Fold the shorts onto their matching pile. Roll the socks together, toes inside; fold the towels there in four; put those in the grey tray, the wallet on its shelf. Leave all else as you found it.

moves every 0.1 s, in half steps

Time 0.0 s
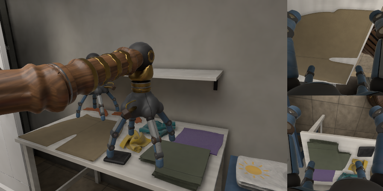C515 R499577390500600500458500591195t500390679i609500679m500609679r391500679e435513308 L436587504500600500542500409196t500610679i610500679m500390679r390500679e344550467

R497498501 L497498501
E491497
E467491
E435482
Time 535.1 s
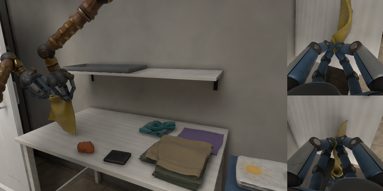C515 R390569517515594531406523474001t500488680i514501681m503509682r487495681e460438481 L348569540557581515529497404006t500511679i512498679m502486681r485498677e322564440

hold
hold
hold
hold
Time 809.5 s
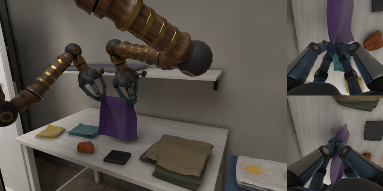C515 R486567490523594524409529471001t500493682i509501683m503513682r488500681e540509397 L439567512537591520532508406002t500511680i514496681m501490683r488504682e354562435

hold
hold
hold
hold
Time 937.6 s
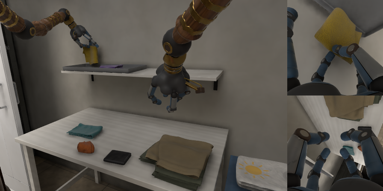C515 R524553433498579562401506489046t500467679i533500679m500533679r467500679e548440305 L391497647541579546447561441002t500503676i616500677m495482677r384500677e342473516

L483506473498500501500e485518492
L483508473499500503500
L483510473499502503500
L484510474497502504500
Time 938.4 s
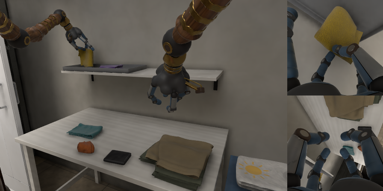C515 R524553433498579562401506489046t500467679i533500679m500533679r467500679e549440305 L385502635538582543444558441002t500503676i616500677m495482677r384500677e337484511

L485516476499504503500
L486520478499504503500
L487518480499504503500
L489520479497504504500
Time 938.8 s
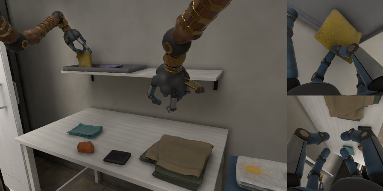C515 R524553433498579562401506489046t500467679i533500679m500533679r467500679e549440305 L382506631537583542441556442002t500503676i616500677m495482677r384500677e335489507

L490520480
L488520481497504504500
L488522481497504504500
L488522481499504503500
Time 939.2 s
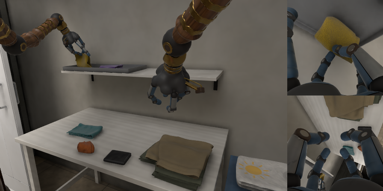C515 R524553433498579562401506489046t500467679i533500679m500533679r467500679e549440305 L381510627536584540438554443002t500503676i616500677m495482677r384500677e334492505

L489524483499506503500
L490524485497506504500
L493524486496506505500
L494524489497506504500
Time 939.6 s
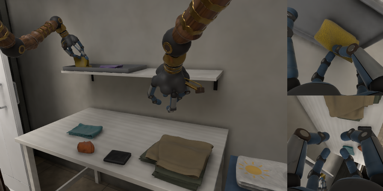C515 R524553433498579562401506489046t500467679i533500679m500533679r467500679e549440305 L379517623535586537434551445002t500503676i616500677m494482677r384500677e333495503

L494520492497504504500
L495514494
L495508496499502503500
L496504497
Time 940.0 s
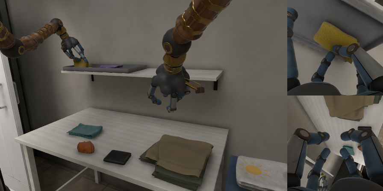C515 R524553433498579562401506489046t500467679i533500679m500533679r467500679e549440305 L378521622534587535431548446002t500503676i616500677m494482677r384500677e332496502

hold
hold
hold
L500498500500504500500
L501496502500508500500
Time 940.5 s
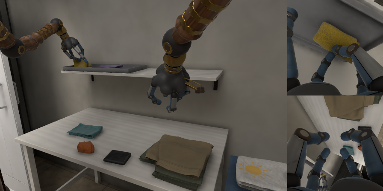C515 R524553433498579562401506489046t500467679i533500679m500533679r467500679e549440305 L378521623534588534431548446002t500503676i616500677m494482677r384500677e332495503

L503494505501512502500
L505494509499514503500
L507496510499516503500
L507496510499516503500
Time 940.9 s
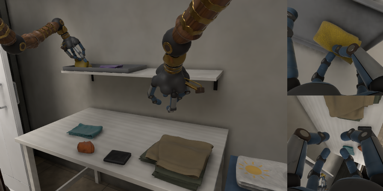C515 R524553433498579562401506489046t500467679i533500679m500533679r467500679e549440305 L379520624536588531425547453002t500503676i616500677m494482677r384500677e333490506

L508496507499516503500
L509496509501516502500
L510498511499516503500
L511498512499516503500
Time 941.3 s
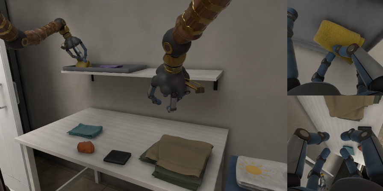C515 R524553433498579562401506489046t500467679i533500679m500533679r467500679e549440305 L382520627538589525418545463002t500503676i616500677m494482677r384500677e335484511

L511498512499516503500
L509500509499516503500
L504500503501512502500
L497506495500506504500
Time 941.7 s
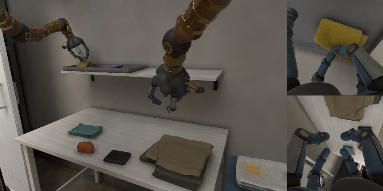C515 R524553434498579562401506489046t500467679i533500679m500533679r467500679e548440305 L385520629539590520414543473002t500503676i616500677m493482677r384500677e337477515

L491508487
L491508482
L489510483
L491510482500498500500
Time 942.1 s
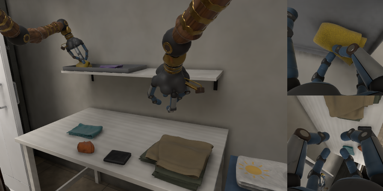C515 R524553433498579562401506489046t500467679i533500679m500533679r467500679e548440305 L383523627537591519413541473002t500503676i616500677m493482677r384500677e336480513

L491508482
L490508480499496503500
L488508481
L488506481498496501500
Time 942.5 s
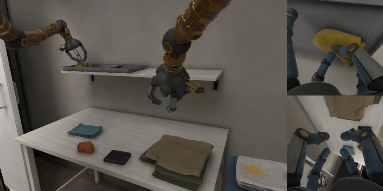C515 R524553433498579562401506489046t500467679i533500679m500533679r467500679e549440305 L382525623536591520413540471002t500503676i616500677m493482677r384500677e334486509

L490508480498494501500
L490506480
L490506480498496501500
L489506483499496503500
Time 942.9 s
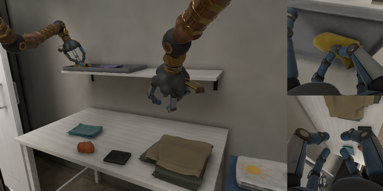C515 R524553433498579562401506489046t500467679i533500679m500533679r467500679e549440305 L379526619534592521414539467002t500503676i616500677m494482677r384500677e332490506

L490506485499496503500
L490506485498496501500
L492504489
L494502492
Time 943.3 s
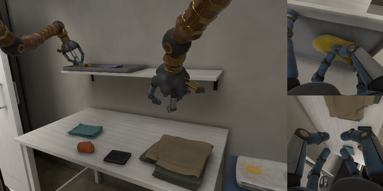C515 R524553433498579562401506489046t500467679i533500679m500533679r467500679e549440305 L378528617533592521415538465002t500503676i615499677m494482677r384500677e332493504

L496502493501500502500e496498500
hold
hold
hold
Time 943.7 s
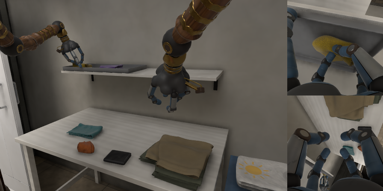C515 R524553433498579562401506489046t500467679i533500679m500533679r467500679e549440305 L377528616532592521414538464002t500503676i616499677m494482677r384500677e331493504

L500492500498500501500t500494495i502501499m506514492r497500499
L498486501496500500500t500507500i513500494m506504497r486500492
L498484501496500500500t500521502i526500484m506492501r480500488
L500486500495500503500t500522503i519500488m506488503r475500483
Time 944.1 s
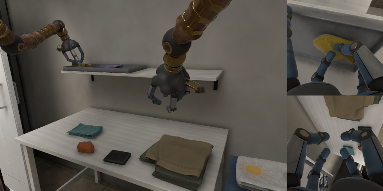C515 R524553434498579562401506489046t500467679i533500679m500533679r467500679e549440305 L377526616532593518414537463010t500512676i629500670m498483675r373500671e331491506

L499488498496500505500t500520503i515500489m503486504r481500487
L497486499497500504500t500509501i509500493m501493502
L497486499496500502500
L499486498495500503500
